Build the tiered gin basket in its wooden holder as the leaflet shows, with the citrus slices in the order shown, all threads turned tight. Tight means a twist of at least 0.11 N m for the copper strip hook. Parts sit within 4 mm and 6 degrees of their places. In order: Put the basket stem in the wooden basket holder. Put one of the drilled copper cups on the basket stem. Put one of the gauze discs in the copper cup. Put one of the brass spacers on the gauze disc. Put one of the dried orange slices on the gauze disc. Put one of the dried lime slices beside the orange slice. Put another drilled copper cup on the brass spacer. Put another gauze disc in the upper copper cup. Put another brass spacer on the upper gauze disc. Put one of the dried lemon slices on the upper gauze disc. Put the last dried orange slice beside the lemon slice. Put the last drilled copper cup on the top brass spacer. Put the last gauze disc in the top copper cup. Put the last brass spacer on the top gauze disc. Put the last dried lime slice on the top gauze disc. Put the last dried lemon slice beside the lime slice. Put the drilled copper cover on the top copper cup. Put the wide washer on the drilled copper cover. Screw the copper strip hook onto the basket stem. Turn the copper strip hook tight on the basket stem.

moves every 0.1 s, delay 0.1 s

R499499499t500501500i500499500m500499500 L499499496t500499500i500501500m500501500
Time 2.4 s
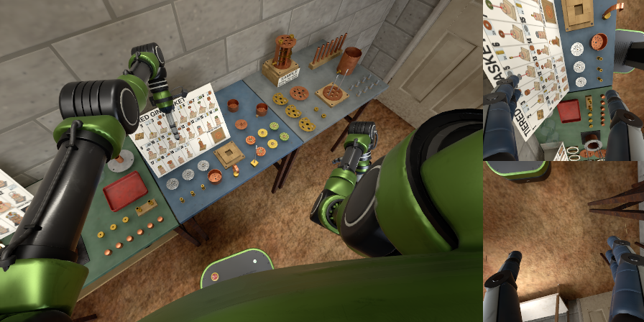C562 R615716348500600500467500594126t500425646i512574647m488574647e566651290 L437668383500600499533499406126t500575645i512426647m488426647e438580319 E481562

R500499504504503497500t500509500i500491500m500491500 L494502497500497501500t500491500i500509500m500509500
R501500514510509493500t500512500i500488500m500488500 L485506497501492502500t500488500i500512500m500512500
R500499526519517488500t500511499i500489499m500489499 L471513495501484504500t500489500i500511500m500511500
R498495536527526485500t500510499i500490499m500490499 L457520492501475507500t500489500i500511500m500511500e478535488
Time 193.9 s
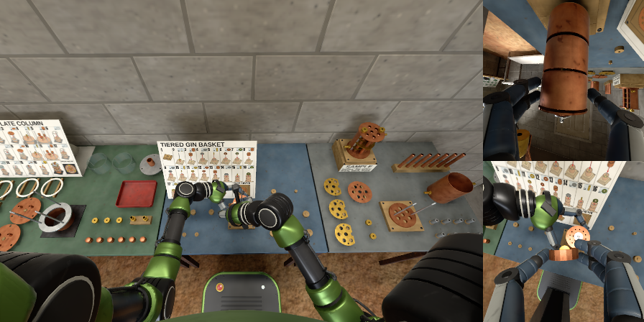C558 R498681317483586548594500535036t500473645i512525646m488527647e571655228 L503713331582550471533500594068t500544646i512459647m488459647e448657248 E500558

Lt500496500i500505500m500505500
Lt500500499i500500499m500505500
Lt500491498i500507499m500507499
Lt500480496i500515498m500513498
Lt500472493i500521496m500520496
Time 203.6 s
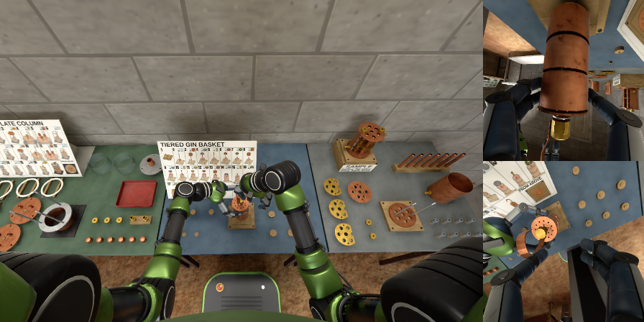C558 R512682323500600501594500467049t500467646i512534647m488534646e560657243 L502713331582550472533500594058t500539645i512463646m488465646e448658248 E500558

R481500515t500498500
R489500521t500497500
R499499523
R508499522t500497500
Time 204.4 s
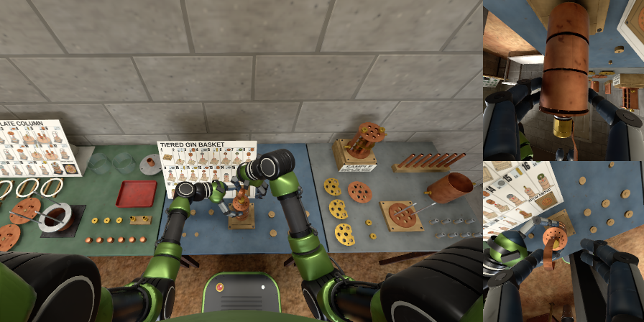C558 R511682333500600500594500467054t500463646i512534647m488534646e556657251 L503713330582550471533500594058t500539645i512463646m488465646e448657248 E500558

R517500482t500502499
R509499477t500503499
R498500475t500503500
R489500477t500503500
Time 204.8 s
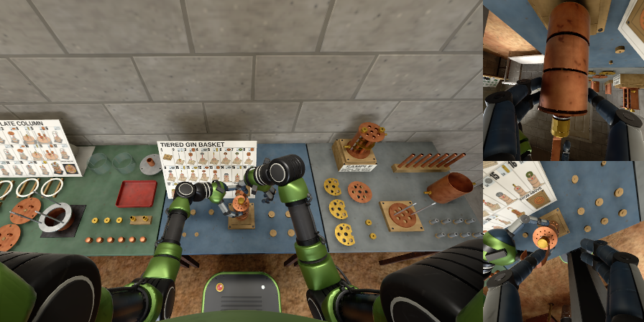C558 R516682327500600501594500467052t500464645i512534647m488534646e558658246 L503713330582550471533500594058t500539645i512463646m488465646e448658248 E500558

R481500484
R477500492
R476500503t500499500
R479500512t500498501
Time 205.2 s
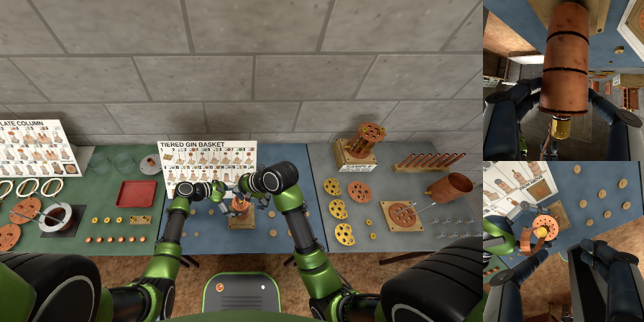C558 R510682323500600501594500467049t500468645i512534647m488534646e560657243 L502713331582550472533500594058t500539645i512463646m488465646e448658249 E500558

R486500519t500497501
R495499523t500497501
R505499522t500497500
R514499519
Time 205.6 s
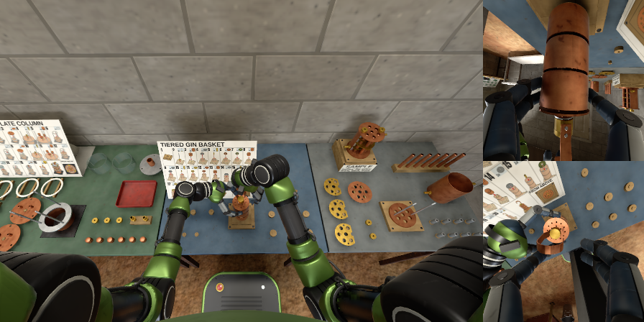C558 R506682329500600500594500467051t500465646i512534647m488534646e557657249 L503713331582550472533500594058t500539645i512463646m488465646e448657248 E500558

R521499511
R524500503
R523500492
R519500484t500502500
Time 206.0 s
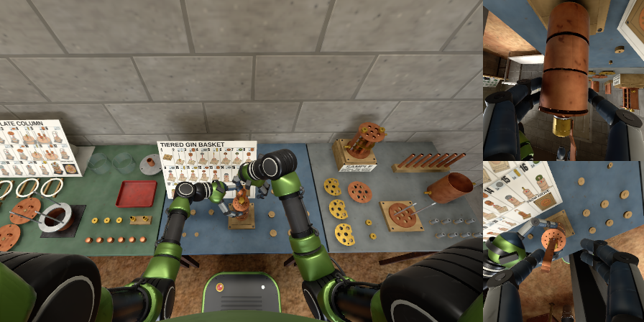C558 R512682332500600500594500467054t500462646i512534647m488534646e556657251 L503713330582550471533500594058t500539645i512463646m488465646e448657248 E500558

R511500478
R502500475t500503500
R492500476
R484500480t500502500
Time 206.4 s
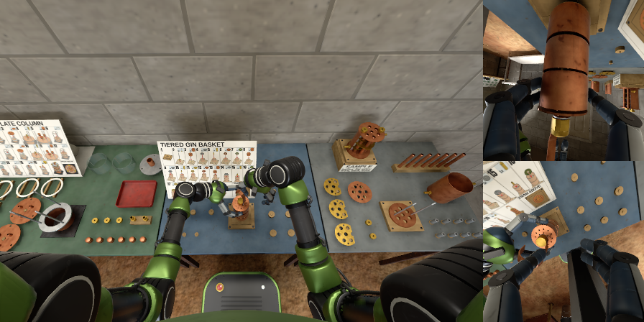C558 R516682326500600501594500466051t500465646i512534647m488534646e559658245 L502713330582550471533500594058t500539645i512463646m488465646e448658248 E500558

R478500489
R475500499t500499500
R478500510
R483500517
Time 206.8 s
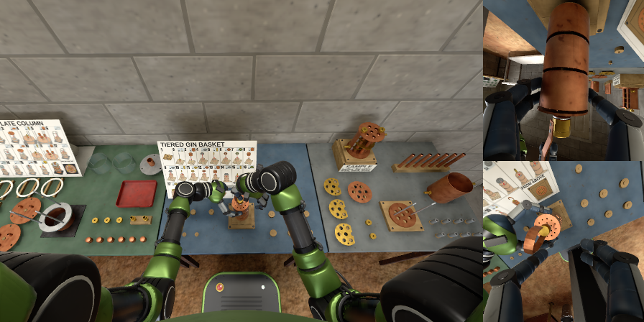C558 R509682323500600501594500467049t500467645i512534647m488534646e560657244 L502713331582550472533500594058t500539645i512463646m488465646e448658249 E500558

R492499522t500497500
R501499523
R510499519t500497500
R515500513
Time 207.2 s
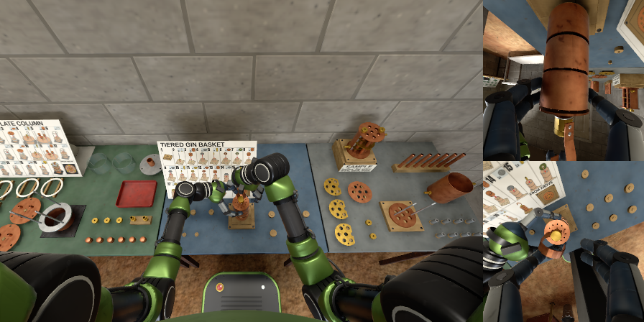C558 R507682330500600500594500467052t500465645i512534647m488534646e557657250 L503713331582550472533500594058t500539645i512463646m488465646e448657248 E500558

R516500507
R514499502t500501500
R509499499
R505499498t500503500
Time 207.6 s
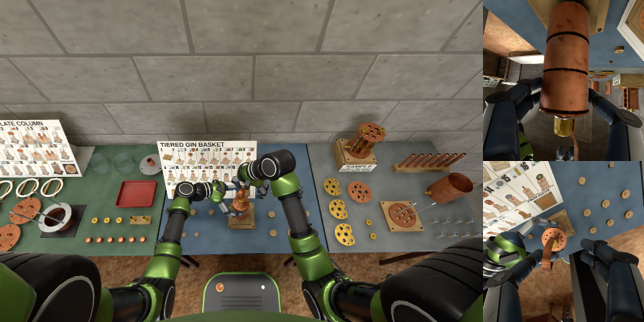C558 R511682333500600500594500467055t500462646i512534647m488534646e556657251 L503713330582550471533500594058t500540645i512463646m488465646e448657248 E500558

Rt500504500
hold
Rt500505500
hold
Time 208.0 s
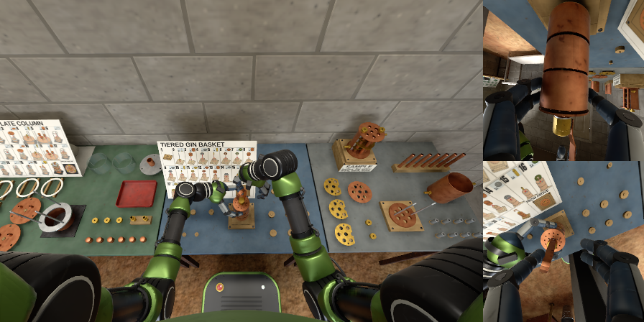C558 R512682333500600501594500467053t500463646i512534647m488534646e557657251 L503714330582550471533500594058t500540645i512463646m488465646e448657248 E500558

Rt500504500
hold
hold
R505501498t500503499
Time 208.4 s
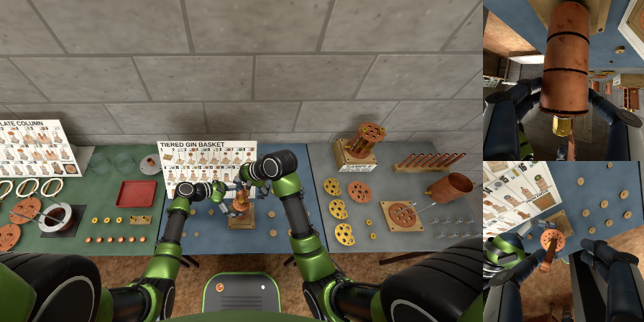C558 R512682332500600501594500467052t500465646i512534647m488534646e557657251 L503714330582550471533500594058t500540645i512463646m488465646e448657248 E500558

R509501496
R511501493
R510500490
R508500488t500503500
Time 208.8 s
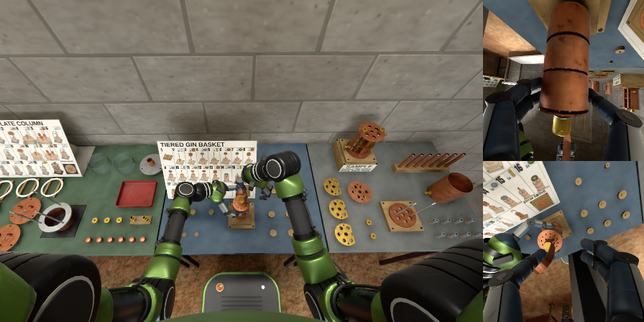C558 R514682331500600501594500467051t500465645i512534647m488534646e557657249 L503714330582550471533500594058t500539645i512463646m488465646e448657248 E500558

R505500488
R503500489
R501500491
R500500492
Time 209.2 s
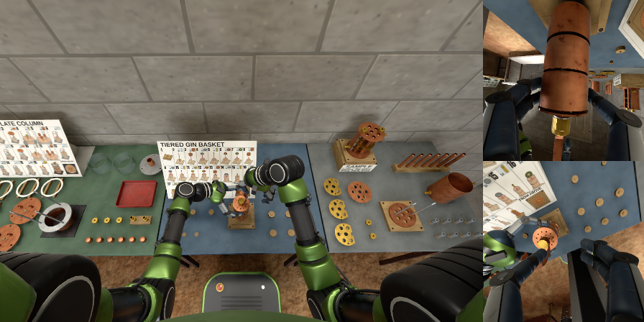C558 R516682328500600501594500466050t500467645i512534647m488534646e558658246 L503714330582550471533500594058t500539645i512463646m488465646e448658248 E500558

hold
R499500496t500499500
Rt500498500
hold
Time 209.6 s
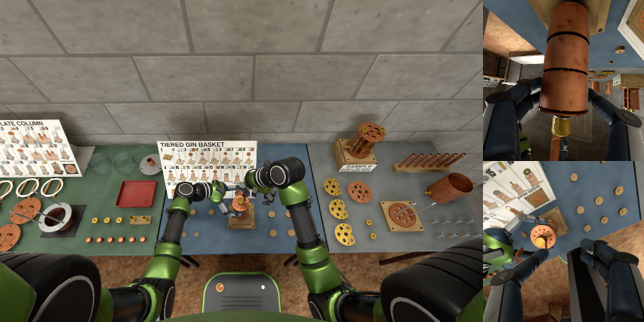C558 R516682327500600501594500466049t500468645i512534647m488534646e559658244 L503714330582550471533500594058t500539645i512463646m488465646e448658248 E500558

Rt500497500
hold
Rt500497500
L500500499
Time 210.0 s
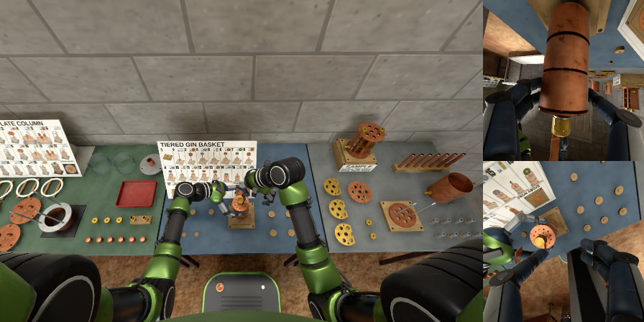C558 R516682327500600501594500466050t500466645i512534647m488534646e559657244 L502714330582550471533500594058t500539645i512463646m488465646e448657248 E500558

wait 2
Rt500498500
R499496500t500495500i500502500m500502500 Lt500484498i500514498m500513498
R499488504t500495501 L501500500t500497500i500502500m500502500
R499481508498500502500t500495501i500502500m500502500 Lt500501500i500499500m500499500
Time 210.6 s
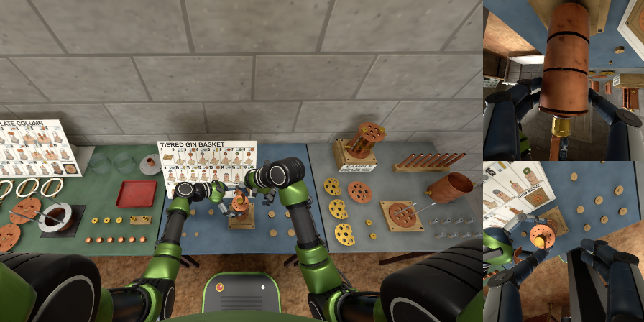C558 R516682327500600500594500466053t500464645i512534647m488534646e559658244 L502713330582550472533499594059t500540645i512463646m488465646e448657248 E500558

R500479510493501504500 Lt500502500i500498500m500498500
R501484511488502507500 Lt500503500i500497500m500497500
R501490512483503509500t500501500 Lt500506500i500494500m500492500
R501495513481503511500t500502499 L497499501t500512500i500489500m500485500
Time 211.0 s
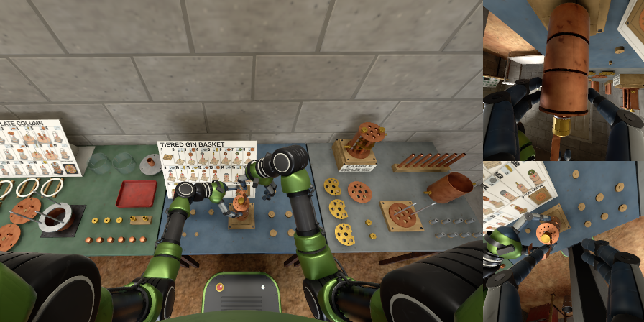C558 R516676330495600492594502465058t500460646i512535647m488536646e557657251 L503714330582550471533500594065t500543645i512460646m488462646e448657248 E500558

R501498513480504512500 L489499503t500509500m500488500
R501499513480504512500t500502500 L479499506t500504500m500494500
R501500512479504512500 L470500509
R500500512479504512500 L463500512
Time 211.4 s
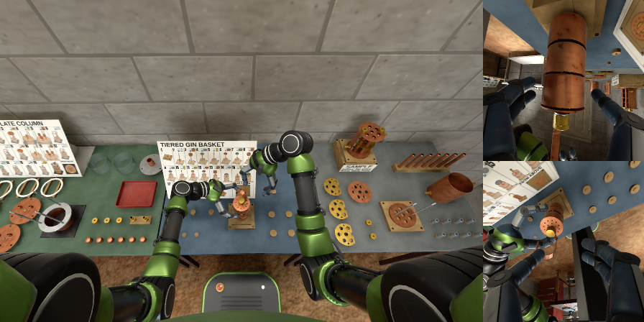C558 R516676334481594471592506460056t500463645i512536647m488536646e555656262 L498714332582550472533499594085t500552645i512450646m488450646e448657249 E500558

R500501511479504512500 L458500514
R500502510480504512500 L458499516
R499505508480504511500 L463500513
R498507505480504511500 L473499510
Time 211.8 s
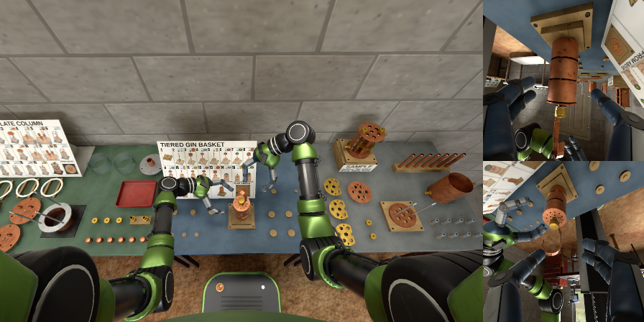C558 R515676337468581451589508455055t500463646i512536647m488536646e556654272 L485714337582550472533499594085t500552645i512450646m488450646e447657254 E500558

R498509503480504512500 L484500504
R497510501480504512500
R497511500480504512500
R496512499479504512500 L500499499
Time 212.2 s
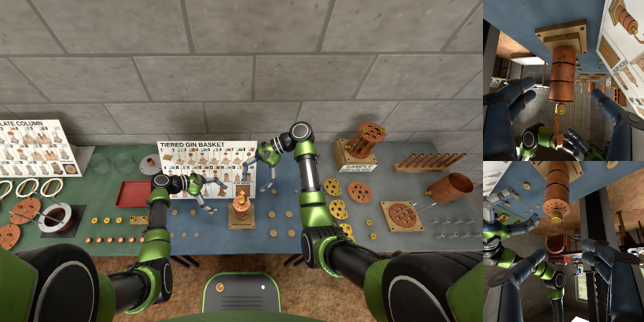C558 R514678338457565437586508450055t500463646i512536647m488536646e557652278 L480714338582550472533500594085t500552645i512450646m488450646e445657258 E500558

R496512500479504512500
R496512500480504512500
R496512500480504511500
R496513499480504511500
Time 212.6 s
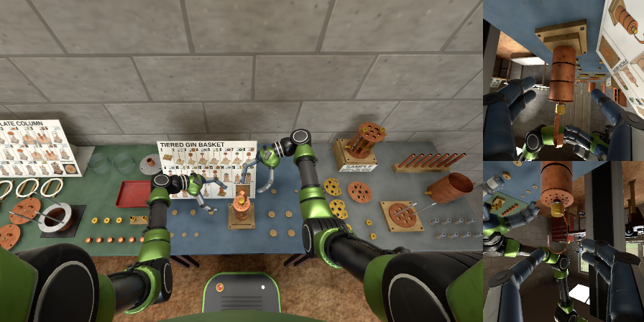C558 R512682338446539426582507444055t500463646i512536647m488536646e558650283 L480714338582550472533500594085t500552645i512450646m488450646e445657258 E500558

R495513499480504511500
R495512498480504511500
R496512499481504511500
R496511498482504510500
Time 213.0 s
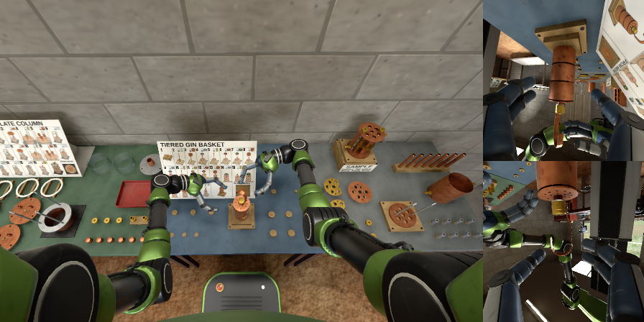C558 R511686338439514422579504439055t500463646i512536647m488536646e558646290 L480714338582550472533500594085t500552645i512450646m488450646e445657258 E500558

R497509498486503508500
R497506498490502506500
hold
hold
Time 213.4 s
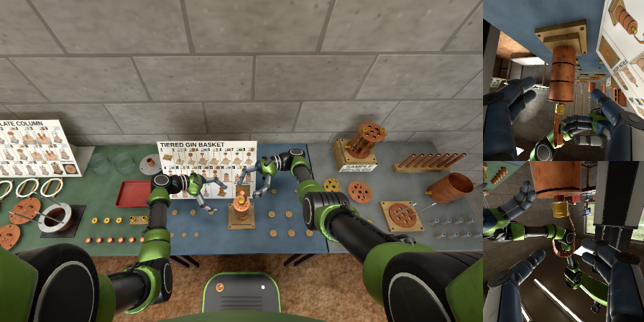C558 R510689338436496423577501436055t500463646i512536647m488536646e558641298 L480714338582550472533500594085t500552645i512450646m488450646e445657258 E500558

R500499498
hold
hold
hold
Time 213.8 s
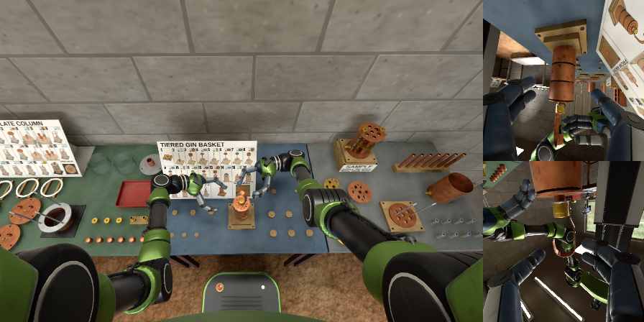C558 R509689338436494423577501436055t500463646i512536647m488536646e558640300 L480714338582550472533500594085t500552645i512450646m488450646e445657258 E500558

hold
hold
R500498498
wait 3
R495499492
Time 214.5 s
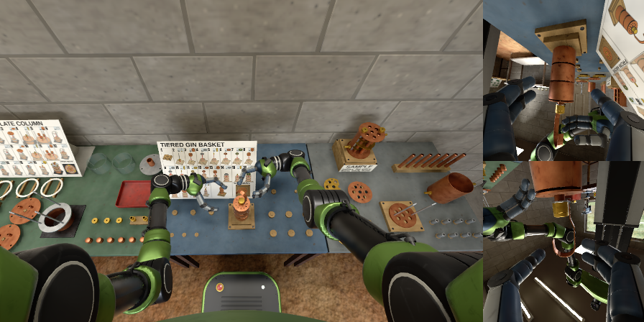C558 R509688338436495423577501436055t500463646i512536647m488536646e558640300 L480714338582550471533500594085t500552645i512450646m488450646e445657258 E500558

R490499485500501500500
R487498480
R487497480
R491497485
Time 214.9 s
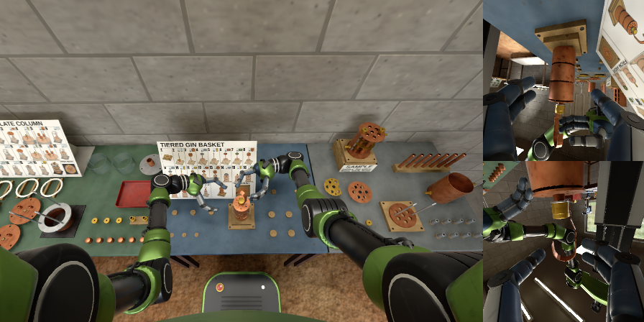C558 R507688335436495423577501436055t500463646i512536647m488536646e557644293 L480714338582550471533500594085t500552645i512450646m488450646e445657257 E500558

R495499491499500500500
hold
hold
hold
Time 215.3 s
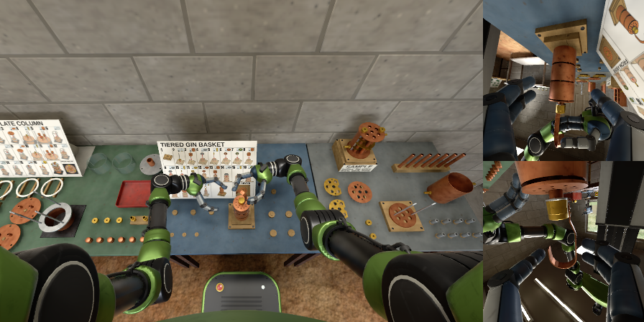C558 R505688332436494424576500436055t500463646i512536647m488536646e557647288 L480714339582550472533500594085t500552645i512450646m488450646e445657258 E500558

hold
Rt500505500i500495500m500495500
hold
Rt500505500i500495500m500495500
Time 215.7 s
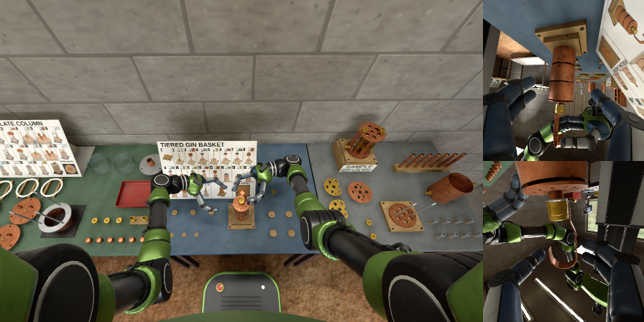C558 R505688331436494424576500436053t500464646i512535647m488535646e557647288 L480714338582550471533500594085t500552645i512450646m488450646e445657258 E500558

R500499499t500506500i500495500m500495500
Rt500506500i500495500m500495500
Rt500506500i500495500m500495500
Rt500500499i500495500m500495500
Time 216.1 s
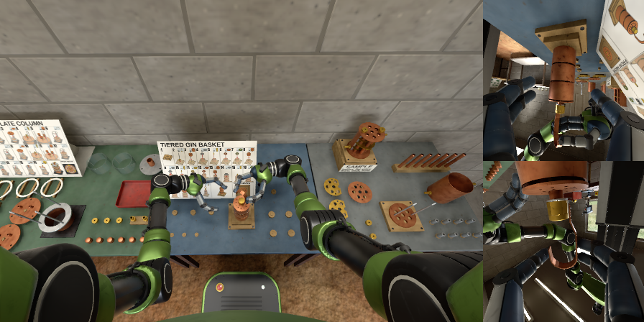C558 R505688331436494424576500436040t500471646i512528647m488529646e557647288 L480714338582550471533500594085t500552645i512450646m488450646e445657258 E500558

Rt500502499i500499500m500499500
Rt500513496i500492498m500493498
Rt500524492i500485495m500486496
Rt500529488i500478492m500479493
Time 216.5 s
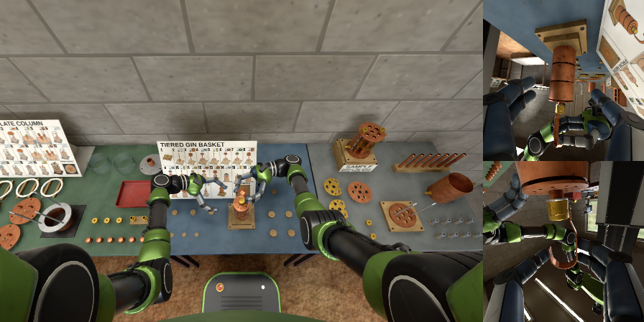C558 R505688331436494424577500436036t500473645i512527647m488526646e557647288 L480714338582550472533500594085t500552645i512450646m488450646e445657258 E500558

hold
R501500498500504499500
R502500498501511499500t500526490m500478493
R503500497501517499500
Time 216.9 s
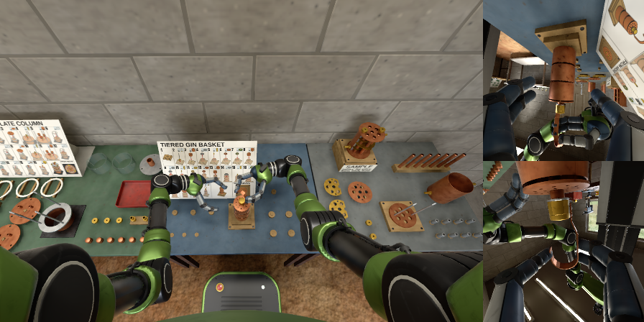C558 R505688331435494424576500435035t500475644i512527647m488526646e557648287 L480714338582550471533500594085t500552645i512450646m488450646e445657258 E500558

R503500496501521500500
R503500496500523500500
R503500496500524500500
R502500496500525500500
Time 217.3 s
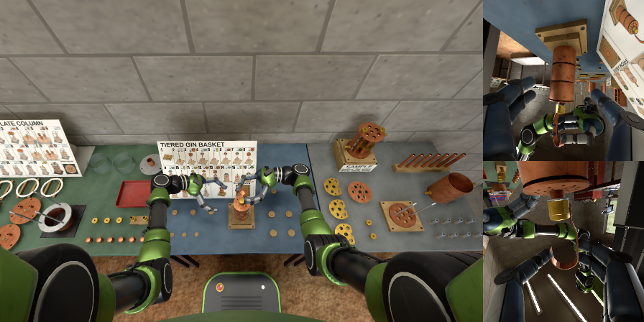C558 R505688331419496441559500419035t500474644i512527647m488526646e559653274 L480714339582550471533500594085t500552645i512450646m488450646e445657258 E500558

R502500496500525500500
R502500496500524501500
R502500496500524501500
R502500496500524501500
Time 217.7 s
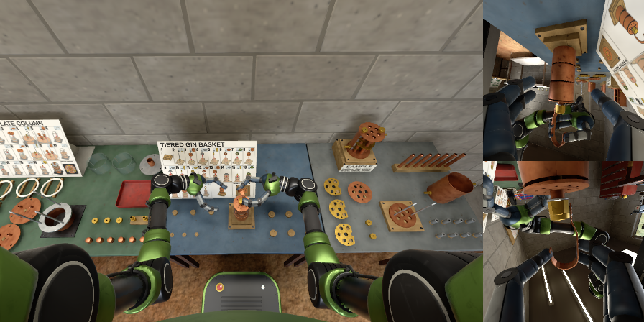C558 R505688331407495464536500407035t500474644i512527646m488526646e559657257 L480714339582550471533500594085t500552645i512450646m488450646e445657258 E500558

R502500495500525500500
R502500495500525500500
R501499495500525500500
R501499495500524500500
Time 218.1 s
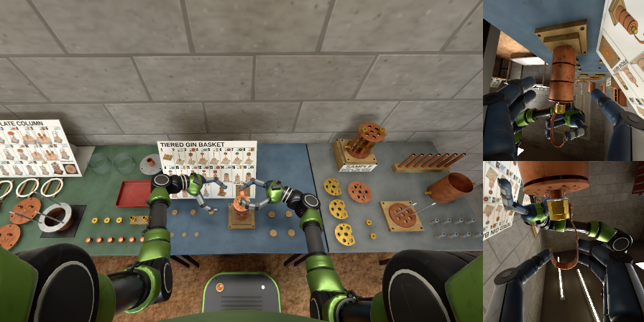C558 R505688331401495490510500400035t500474644i512527646m488526646e558657241 L480714339582550471533500594085t500552645i512450646m488450646e445657258 E500558

R501499495500524500500
R501499495500524500500
R501499495500525500500
R501499495501524500500
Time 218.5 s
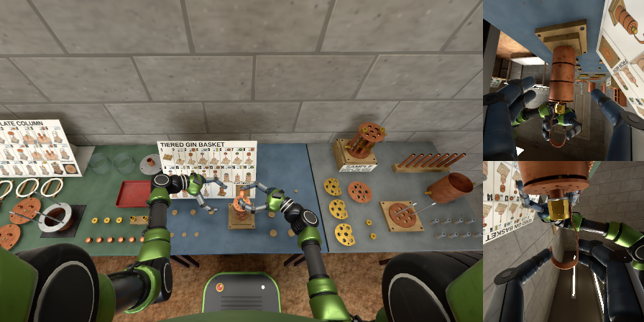C558 R505688330401495517483500401035t500474644i512527646m488526646e559656226 L480714339582550471533500594085t500552645i512450646m488450646e445657258 E500558

R501499496501523501500
R501500496500520500500
R500500497499514500500
hold
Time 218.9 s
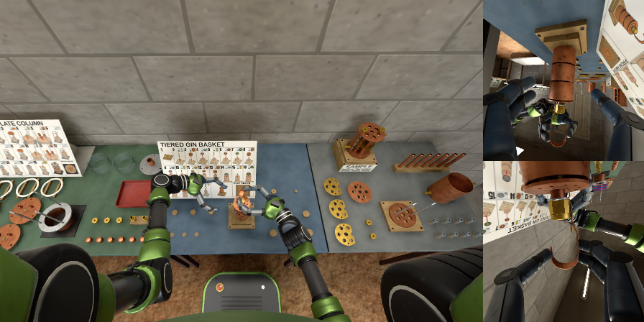C558 R505688330408495540460501408035t500474644i512527646m488526646e564653217 L480714339582550471533500594085t500552645i512450646m488450646e445657259 E500558

R501500498
hold
hold
Rt500525491m500479493
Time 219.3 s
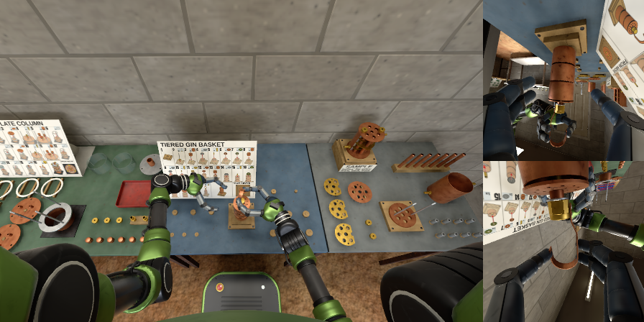C558 R505688330410495543457500410035t500474645i512527646m488526646e566652215 L480714339582550471533500594085t500552645i512450646m488450646e445657259 E500558

Rt500512496i500489497m500490497
Rt500500499i500500501m500500501
Rt500499500i500502500m500502500
Rt500498500i500503500m500503500
Rt500498500i500503500m500503500
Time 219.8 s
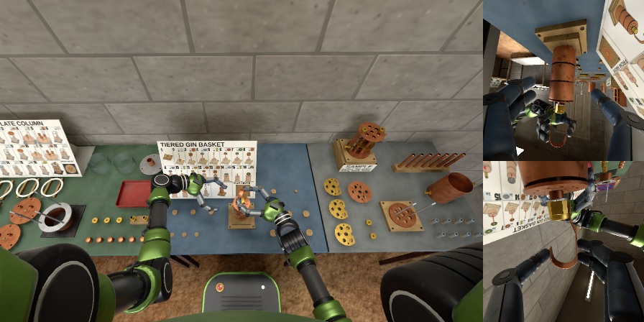C558 R505688330410495543456500410040t500471645i512529647m488528647e566652215 L480714339582550471533500594085t500552645i512450646m488450646e445657259 E500558

hold
Ri500501500m500502500
Rt500499500i500501500
Rt500498501
Rm500501500
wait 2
R511500494t500495500i500505500m500505500
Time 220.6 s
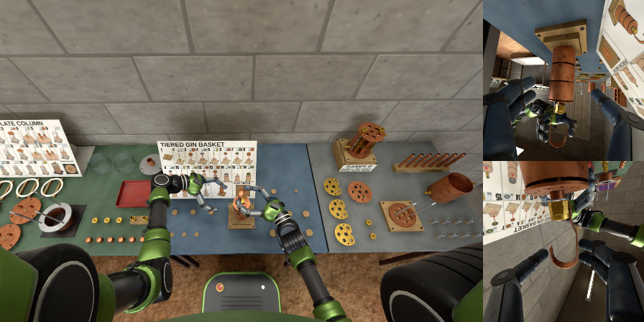C558 R505688330410495544456500410046t500468646i512531647m488531646e566652215 L480714339582550471533500594085t500552645i512450646m488450646e445657259 E500558

R522501490
R534504490501497500500
R540507494500493500500
R545514501500488500500
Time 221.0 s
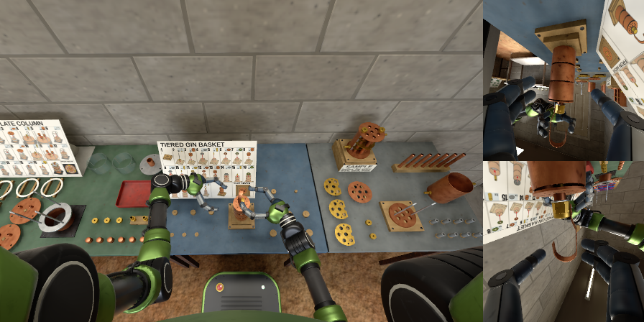C558 R511688328410495543457501410054t500463646i512535647m488535646e562651212 L480714339582550471533500594085t500552645i512450646m488450646e445657259 E500558

R550521508499483500500
R549522511498482500500
R543519511498483500500
R531513507499488500500
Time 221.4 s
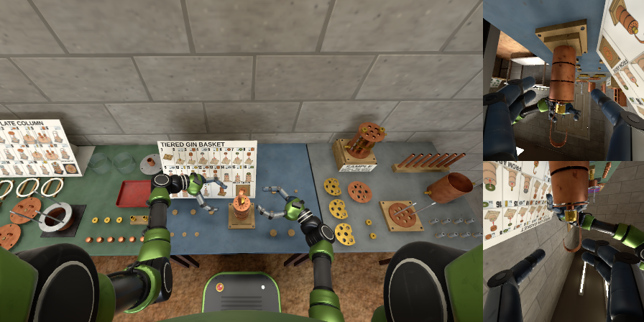C558 R526694330405495529471501404056t500463646i512536647m488536646e552655225 L480714339582550472533500594085t500552645i512450646m488450646e445657259 E500558

hold
hold
hold
hold
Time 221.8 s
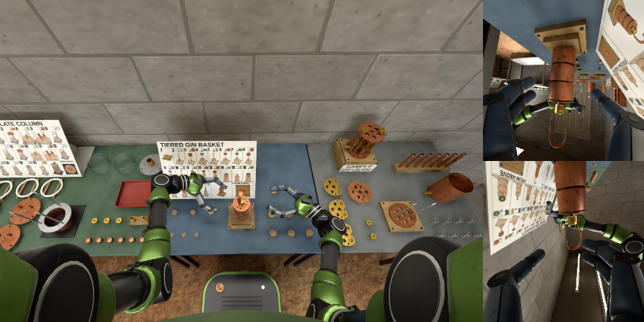C558 R533697331402495519481500402056t500463646i512536647m488536646e553657234 L480714339582550471533500594085t500552645i512450646m488450646e445657258 E500558

hold
hold
hold
R501500500
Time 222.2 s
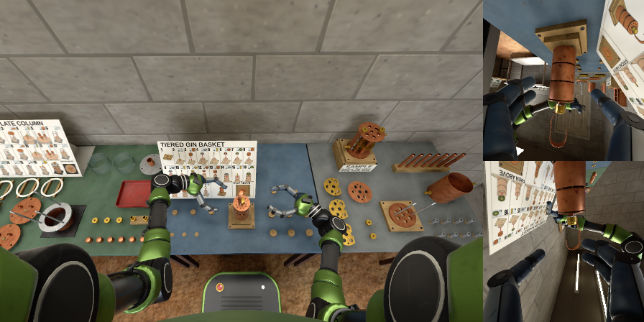C558 R533697331402495519481500402056t500463646i512536647m488536646e553657235 L480714339582550471533500594085t500552645i512450646m488450646e445657259 E500558

hold
R500500500
hold
hold
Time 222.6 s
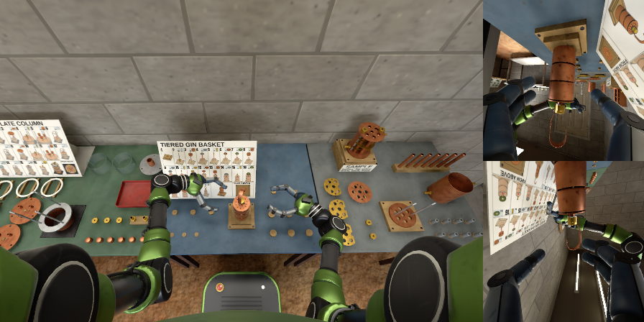C558 R533697331402495519481500402056t500463646i512536647m488536646e553657235 L480714339582550471533500594085t500552645i512450646m488450646e445657258 E500558

hold
hold
hold
hold
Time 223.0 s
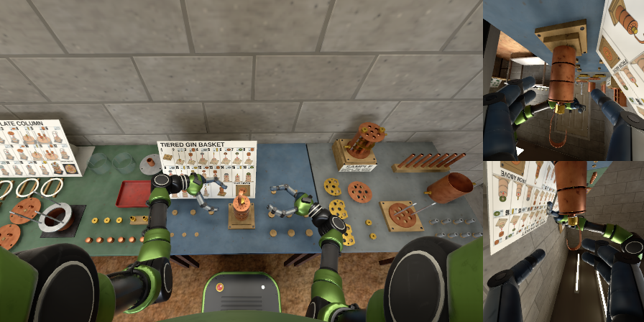C558 R533697331402495519481500402056t500463646i512536647m488536646e554657235 L480714339582550471533500594085t500552645i512450646m488450646e445657258 E500558

done
